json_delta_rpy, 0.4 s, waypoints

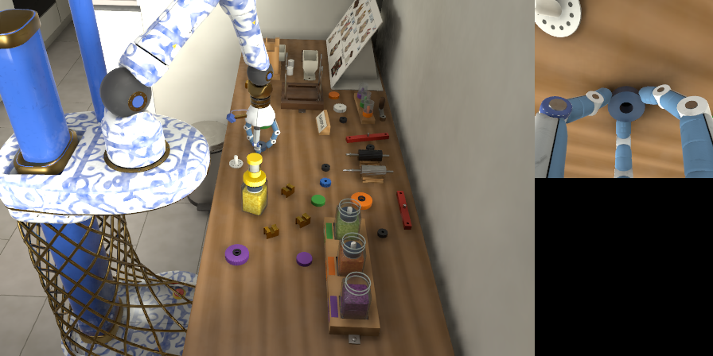R 348 296 15, 0 0 -100, 19 98 0, 34, tips 0 -23 147, 23 14 146, -22 12 146. Base. Camera 415 -1000 943, -3 77 -63, 100 4 1

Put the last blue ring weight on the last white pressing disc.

{"arm": {"position": {"x": -0.8, "y": -1.7, "z": 18.0}, "rotation": {"roll": 0.1, "pitch": 0.0, "yaw": 0.0}, "grip": 0.13, "thumb": {"thumb_x": 0.0, "thumb_y": 7.9, "thumb_z": -3.2}, "index": {"index_x": -10.5, "index_y": -5.8, "index_z": -4.2}, "middle": {"middle_x": 10.2, "middle_y": -5.4, "middle_z": -4.2}}}
